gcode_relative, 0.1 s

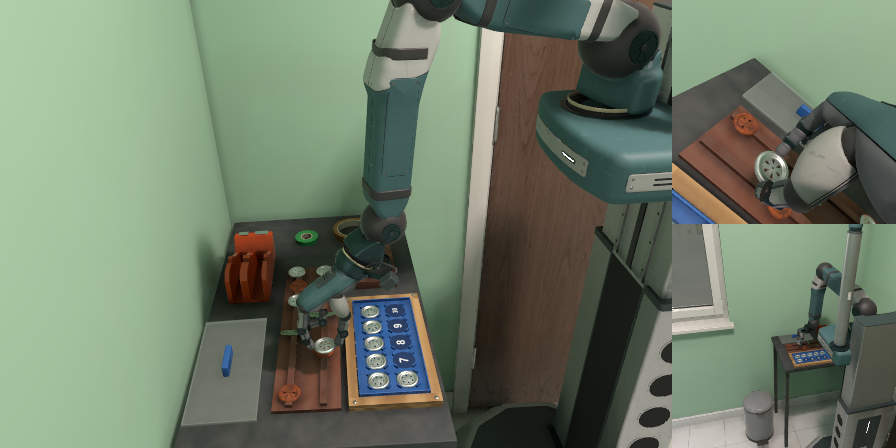R 553 153 896, 1 13 -99, 100 9 2, 20, tips 15 20 124, 15 68 126, 7 43 67. Base. Camera 510 860 1550, 1 -86 -51, -100 3 -6

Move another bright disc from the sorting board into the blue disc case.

G91 G1 X-20.1 Y-1.2 Z0.6 A0.0 B-0.1 C0.4 S5.8
